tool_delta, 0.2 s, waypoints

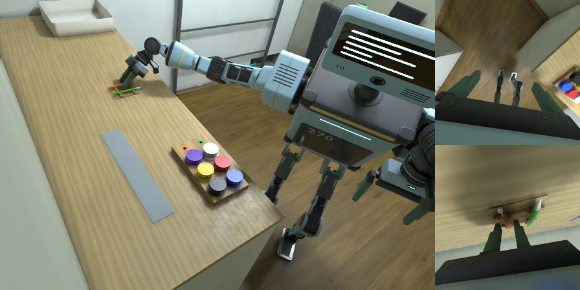R -304 764 1106, -56 70 -43, 60 -1 -80, 26. L 477 510 373, 0 100 0, -90 0 44, 110. Base. Camera 791, 11 70 71, 99 -16 0

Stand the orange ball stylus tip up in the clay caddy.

R504500504500500500500 L500500501500500500500 B500500500
